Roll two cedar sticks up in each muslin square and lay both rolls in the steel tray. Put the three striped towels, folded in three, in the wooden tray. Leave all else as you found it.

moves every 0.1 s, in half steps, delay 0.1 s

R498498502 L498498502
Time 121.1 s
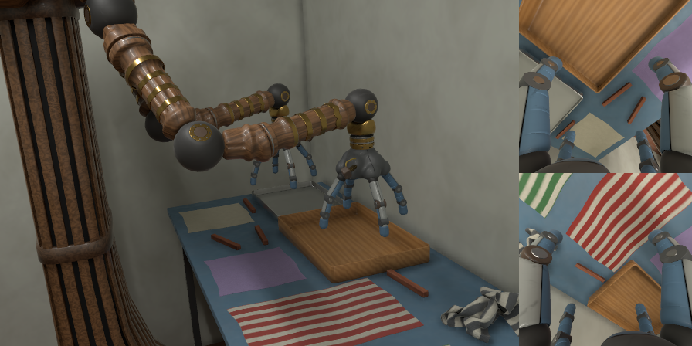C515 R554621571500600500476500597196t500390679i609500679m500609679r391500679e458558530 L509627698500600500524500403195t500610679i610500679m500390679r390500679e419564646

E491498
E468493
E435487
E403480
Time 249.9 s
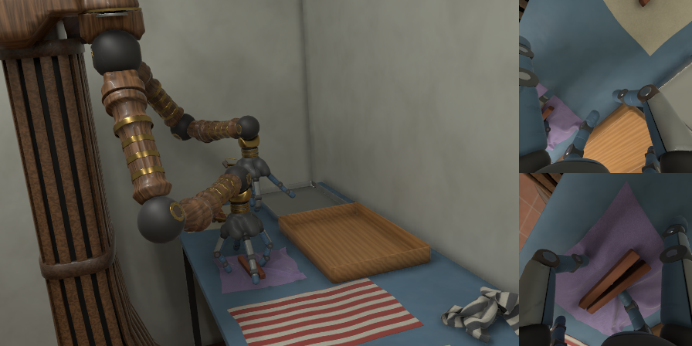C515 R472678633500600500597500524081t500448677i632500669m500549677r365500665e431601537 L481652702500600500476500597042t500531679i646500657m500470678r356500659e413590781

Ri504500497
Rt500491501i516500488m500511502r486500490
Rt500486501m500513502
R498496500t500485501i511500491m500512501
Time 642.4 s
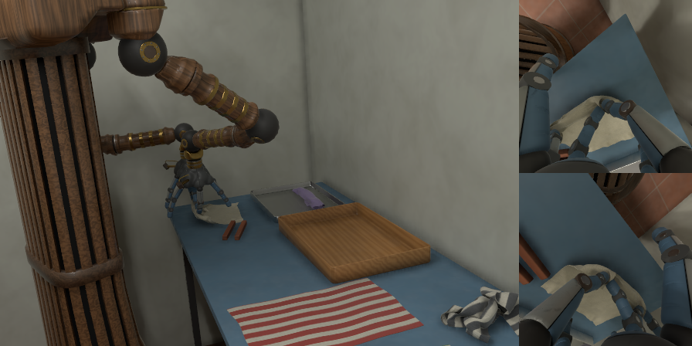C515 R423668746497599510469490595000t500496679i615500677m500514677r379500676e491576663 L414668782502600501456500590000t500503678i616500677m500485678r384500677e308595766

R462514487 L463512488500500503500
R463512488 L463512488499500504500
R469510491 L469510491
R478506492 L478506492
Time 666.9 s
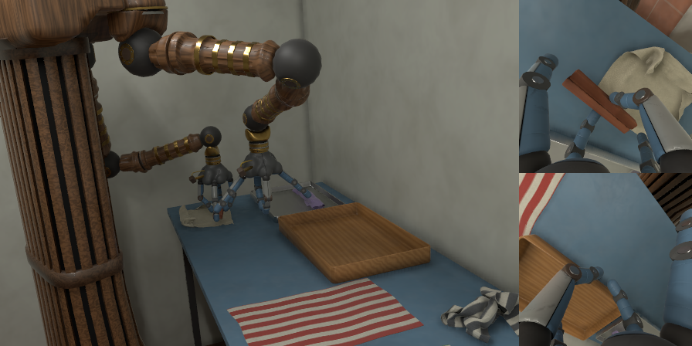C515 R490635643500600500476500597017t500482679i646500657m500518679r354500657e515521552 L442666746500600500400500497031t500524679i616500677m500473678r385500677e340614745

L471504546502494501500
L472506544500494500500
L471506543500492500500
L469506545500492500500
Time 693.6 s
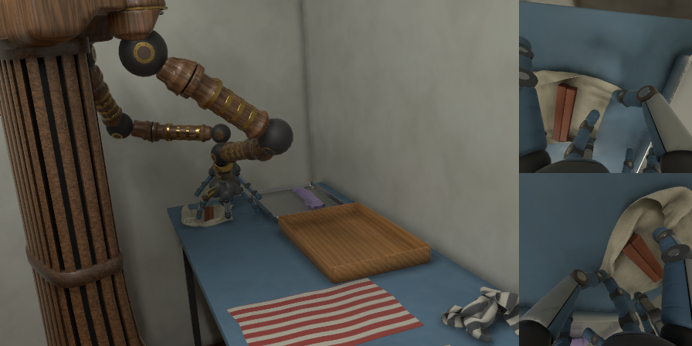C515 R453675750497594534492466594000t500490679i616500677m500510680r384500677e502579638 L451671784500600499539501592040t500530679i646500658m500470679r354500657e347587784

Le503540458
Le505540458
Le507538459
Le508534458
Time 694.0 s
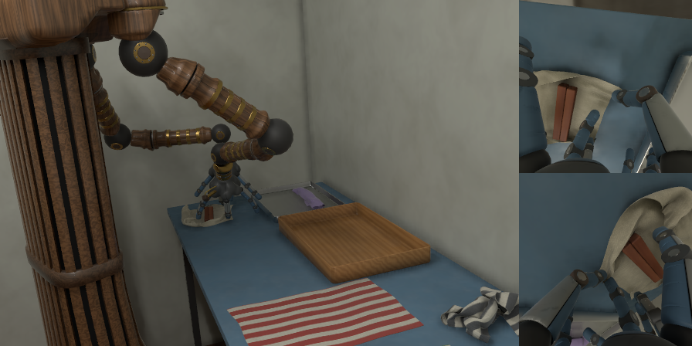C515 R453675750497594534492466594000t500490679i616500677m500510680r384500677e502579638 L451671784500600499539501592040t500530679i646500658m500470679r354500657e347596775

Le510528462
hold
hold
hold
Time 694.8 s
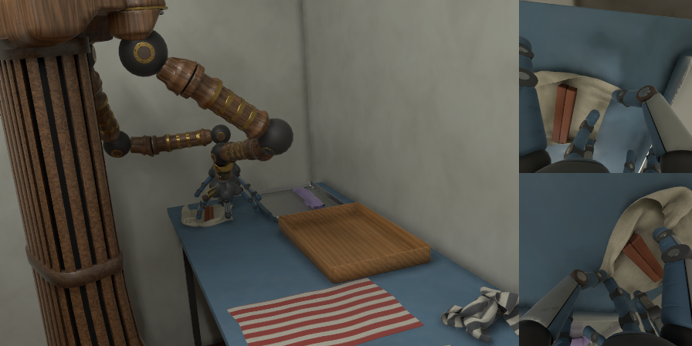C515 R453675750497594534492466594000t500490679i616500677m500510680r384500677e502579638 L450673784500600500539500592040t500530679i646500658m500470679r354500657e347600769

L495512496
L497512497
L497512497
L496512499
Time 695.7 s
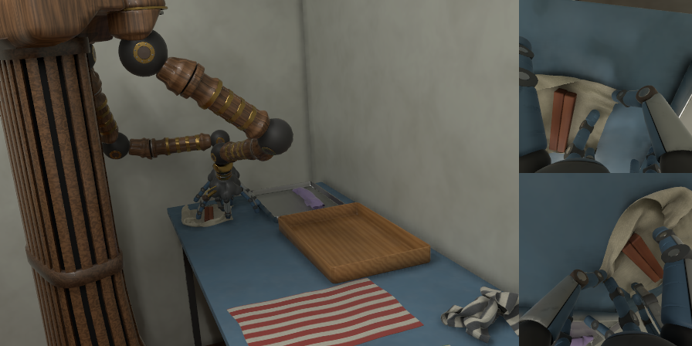C515 R453675750497594534492466594000t500490679i616500677m500510680r384500677e502579638 L449677784500600500539500592039t500529679i646500658m500471679r354500657e346601768

Lt500495500m500505500
L498502496
L498502493t500495500m500505500
Lt500495500m500505500
L498502493t500496500m500505500
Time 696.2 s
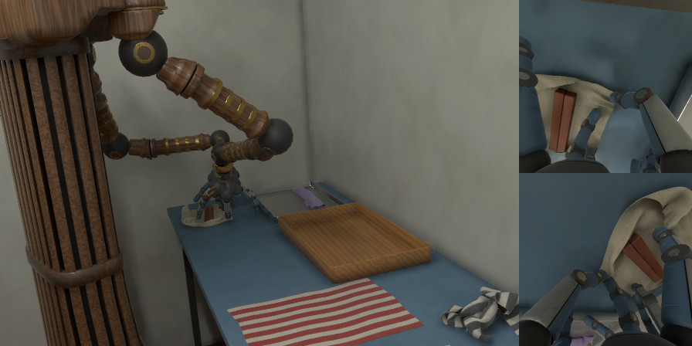C515 R453675750497594534492466594000t500490679i616500677m500510680r384500677e502579638 L449678784500600500539500592027t500523679i646500658m501476679r354500657e346601767

Lt500496500m500505500
Lt500496500m499505500
L498500496t500496500m499505500
L498500493t500496500m500504500
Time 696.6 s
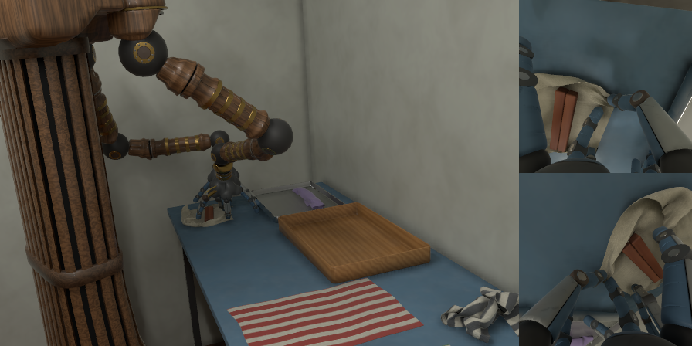C515 R453675750497594534492466594000t500490679i616500677m500510680r384500677e502579638 L449678783500600500539500592015t500517678i646500658m500483679r354500657e346601767

Lt500496500m500505500
L497500495t500496500m500504500
Lt500496500m500505500
Lt500496500m500505500
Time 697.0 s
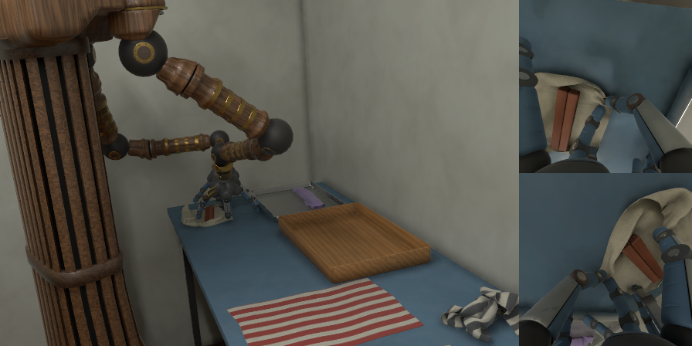C515 R453675750497594534492466594000t500490679i616500677m500510680r384500677e502579638 L448678782500600500539500592004t500512678i646500658m500488679r354500657e345602767

L500502497t500496500m500505500
Lt500496500m500506501
Lt500498500m500501499
Lt500490495i498500502m500513492r502500502
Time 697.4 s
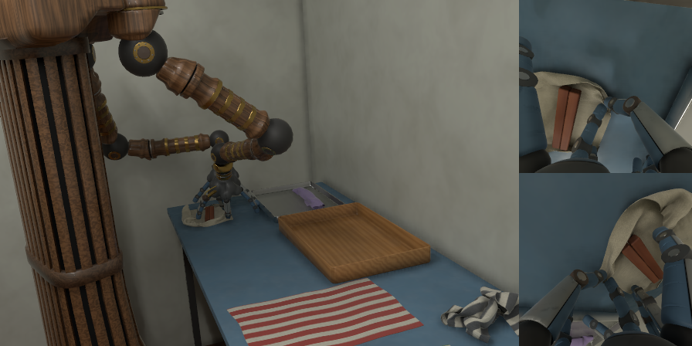C515 R453675750497594534492466594000t500490679i616500677m500510680r384500677e502579638 L448677782500600500539500592000t500511680i646500658m500491681r354500657e345601767

Lt500481489i492500506m500524483r506500505
Lt500477485m500533477r509500508
Li492500506r508500507
L498502496i492500506r508500506
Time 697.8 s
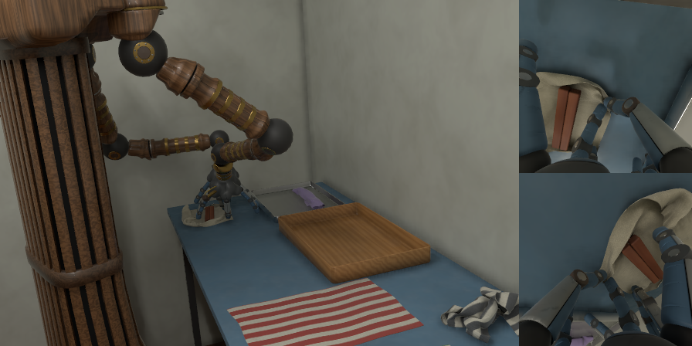C515 R453675750497594534492466594000t500490679i616500677m500510680r384500677e502579638 L449677782500600500539500592000t500509680i638500664m500491680r361500663e345601767

R497496497 L497500497i492500505r508500506
R494492498 L494494498i492500505
R493486497 L491488498i492500505r502500501
R490484497 L490482497i492500505
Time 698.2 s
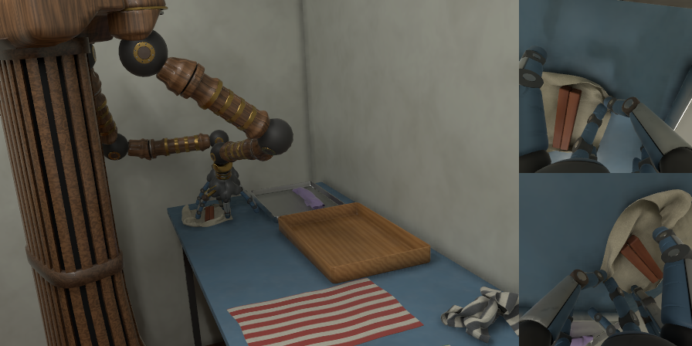C515 R452674750497594534492466594000t500490679i616500677m500510680r384500677e502579638 L448677782500600500539500592000t500509680i629500670m500491680r370500670e344602767

R487484497 L488480496i491500505
R485484496 L487480497i491500504r503500502
R485486496 L487482497500498500500i493500503r505500503
R484486497 L485486496500496500500
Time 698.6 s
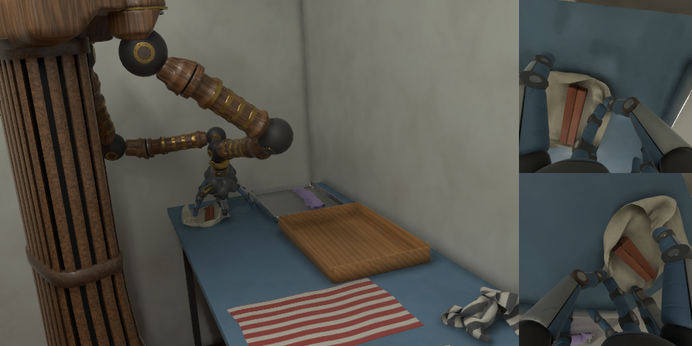C515 R449670750497594534492466594000t500490679i616500677m500510680r384500677e502579639 L445673782500600500539500592000t500509680i618500676m500491680r372500672e341602767

R483488496 L483488496500494500500r502500501
R481488495e501496508 L483488496500494500500r502500501
R480490497 L483490496500496500500
R480492497 L483492496500496503500r502500501
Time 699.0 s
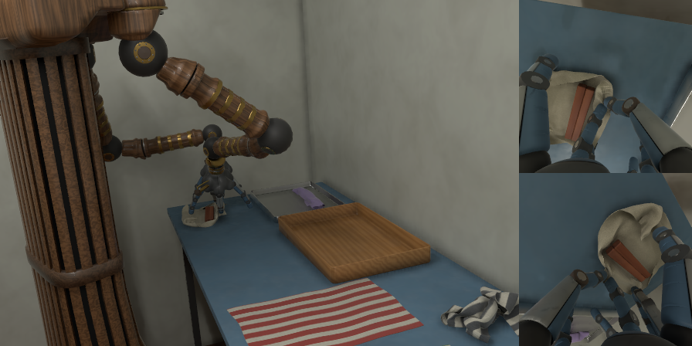C515 R445668750497594534492466594000t500490679i616500677m500510680r384500677e502578640 L441670782501600500535499594000t500509680i616500677m500491680r377500674e337603765

R480494497 L483494496500494503500
R480496497 L483496496500494500500r502500501
R478498495 L483498496500496500500
R480498497 L484498497500496500500
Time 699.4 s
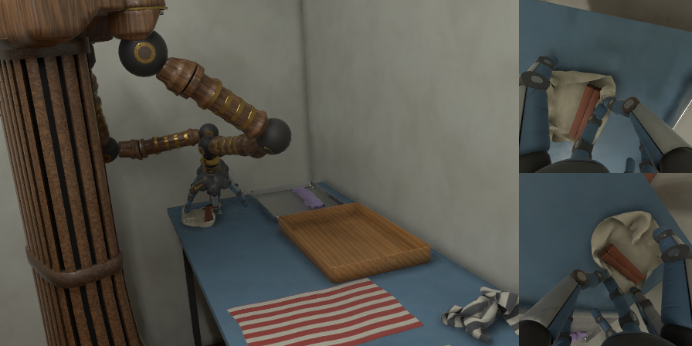C515 R440667749497594534492466594000t500490679i616500677m500510680r384500677e500580642 L438669782500600500531500595000t500509680i616500677m500491680r378500675e334604763

R481500495 L485500496500496500500r501500500
R481502495 L484502497500496500500
R480504497 L485502496500496500500r502500501
R480506497 L485502496502496501500r503500501
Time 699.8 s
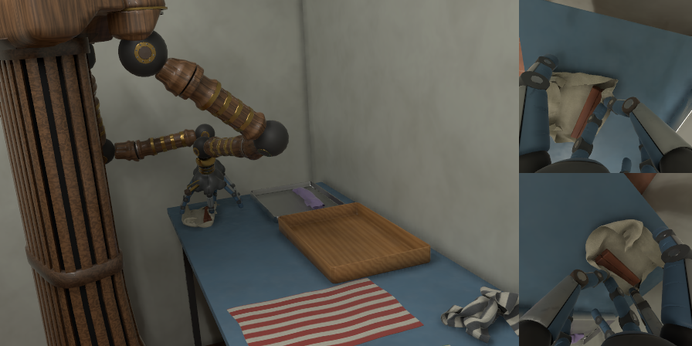C515 R436668749497594534492466594000t500490679i616500677m500510680r384500677e498581643 L434670781501600500528500596000t500509680i616500677m500491680r380500675e331604761

R481508495 L485504496500496503500
R481508495 L487504497499496502500r503500501
R483510496 L488506496r502500501
R485512496 L490506497500498500500
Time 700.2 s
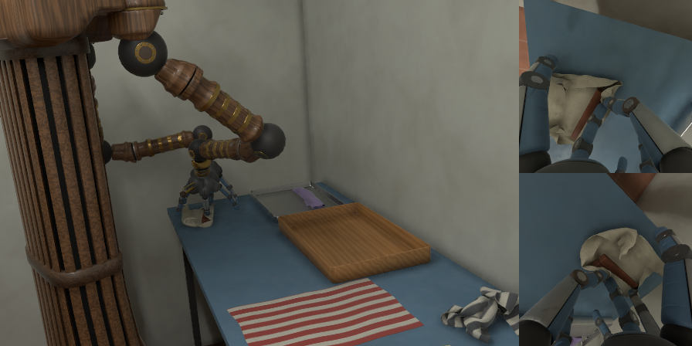C515 R431670749497594534492466594000t500490679i616500677m500510680r384500677e495584644 L431671781500600500526500597000t500509680i616500677m500491680r384500677e329605760

R488510496 L491504498
R493506497e498500506 L494502498500498500500
R495502496e501496506
hold
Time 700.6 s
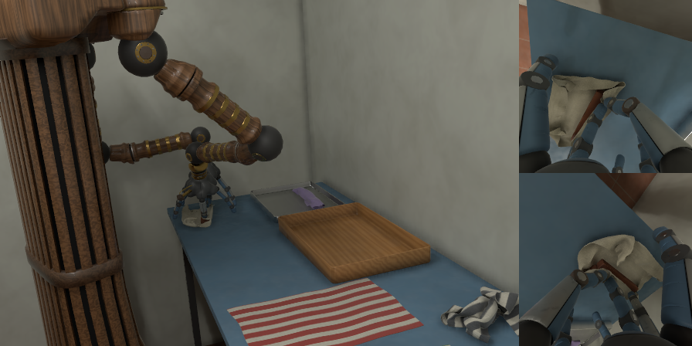C515 R430672749497594534492466594000t500490679i616500677m500510680r384500677e495584644 L430672781500600500524500597000t500509680i616500677m500491680r384500677e328605759

L500498497
hold
hold
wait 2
R493498497 L493498497
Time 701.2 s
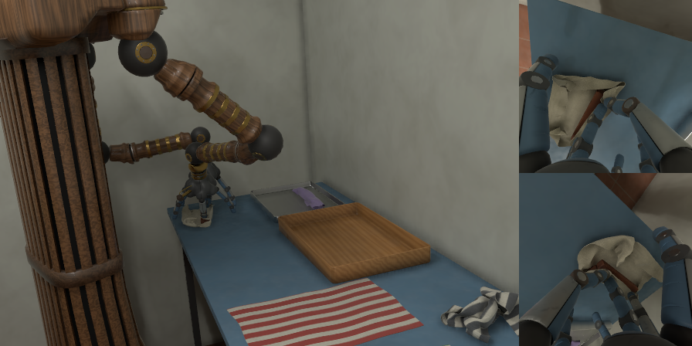C515 R429672748497594534492466594000t500491679i616500677m500510680r384500677e495584644 L430672781500600500524500597000t500509680i616500677m500491680r384500677e328605759

R487498497 L487498497500498500500e493506489
R485498496 L484498497500496500500
R485498496 L484498497502496501500
R485496496 L484498497502496501500
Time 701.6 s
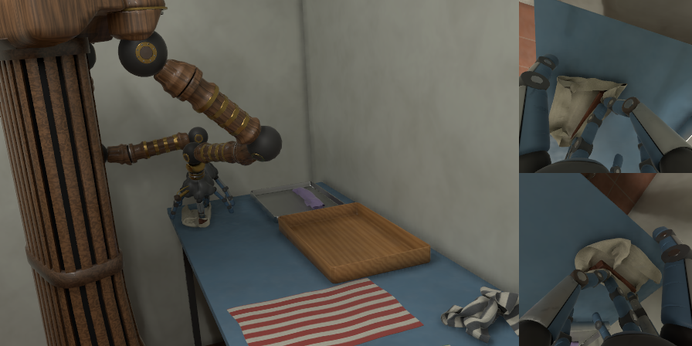C515 R426672748497594534492466594000t500490679i616500677m500510680r384500677e493585645 L427672781500600500522500598000t500509680i616500677m500491680r384500677e325606757

R487496494 L485498496
hold
L497498497
hold
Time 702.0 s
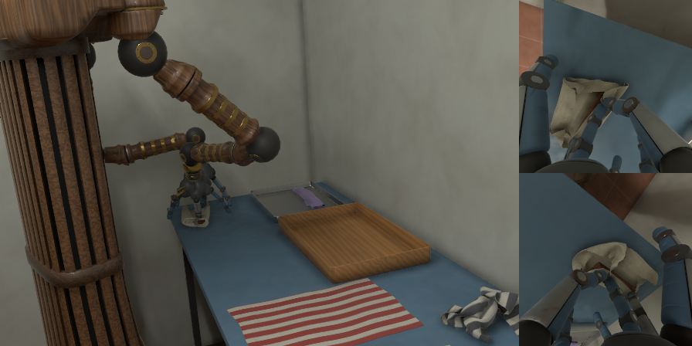C515 R425672748497594534492466594000t500490679i616500677m500510680r384500677e493586646 L425672781500600500521500598000t500509680i616500677m500491680r384500677e324606756

hold
Rt500519487i503500499m500472480r497500499 Lt500480487i503500499m500529480r497500498
Rt500506494i513500493m500488490r486500492 Lt500493493i513500493m500513489r485500492
Rt500492499i521500488m500506498r483500490 Lt500510499i524500485m500493497r476500485
Rt500487500i522500486m500513500r480500487 Lt500515501i521500487m500486500r479500486
Rt500486501i518500487m500515501r481500486 Lt500514501i514500491m500484501r485500489
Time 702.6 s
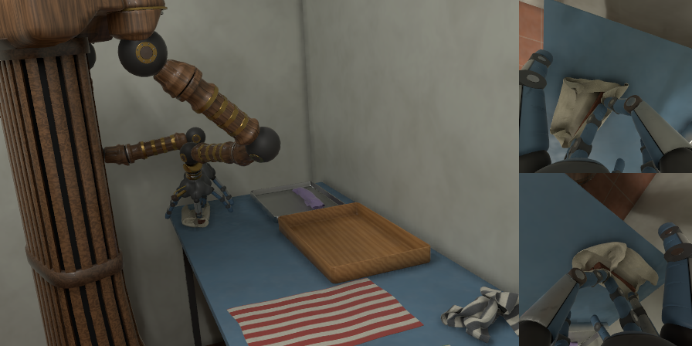C515 R425672748497594534492466594011t500484678i636500666m500514677r367500667e493586646 L425672781500600500521500598012t500518679i637500665m500486677r364500665e324606756

Rt500493501m500510502r487500490 Lt500506500i508500494m500490502r491500493
Rt500497501m500504501 Li505500495m500497501
Lt500499500
Lt500497499i502500499m500503498
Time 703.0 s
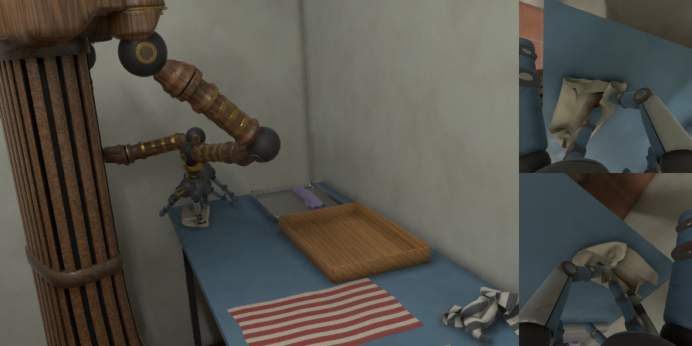C515 R425672748497594534492466594027t500477679i646500658m500523679r354500658e493586646 L425672781500600500521500598027t500524679i645500658m500477679r355500658e324606756

Rm500499500 Lt500494498i497500503m500508496r505500505
Li493500506m500506497r508500506
Lt500502501i501500499m500497502r498500499
hold
